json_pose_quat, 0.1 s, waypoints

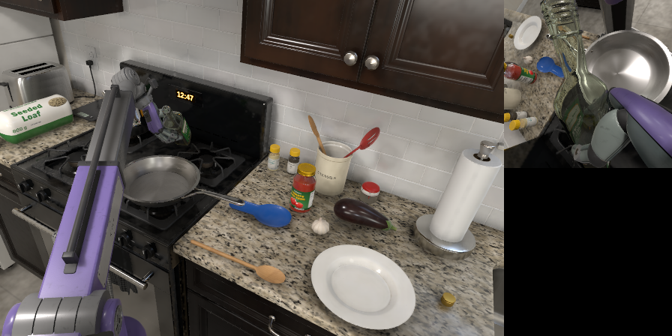R 726 -278 1107, 25 -85 -46, -66 19 -73, 55, tips 14 12 123, 21 81 123, 4 81 123, -13 81 119, -27 77 107. Camera -406 -184 1683, 80 -26 -55, -27 -96 6
{"arm": {"position": [0.726, -0.278, 1.107], "rotation": [0.085, 0.374, -0.768, 0.513], "gripper": 0.055, "thumb": [0.014, 0.012, 0.123], "index": [0.021, 0.081, 0.123], "middle": [0.004, 0.081, 0.123], "ring": [-0.013, 0.081, 0.119], "little": [-0.027, 0.077, 0.107]}}

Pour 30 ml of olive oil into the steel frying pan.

{"arm": {"position": [0.759, -0.259, 1.094], "rotation": [-0.008, 0.277, -0.757, 0.591], "gripper": 0.041, "thumb": [0.016, 0.047, 0.111], "index": [0.021, 0.063, 0.121], "middle": [0.005, 0.064, 0.119], "ring": [-0.012, 0.074, 0.119]}}
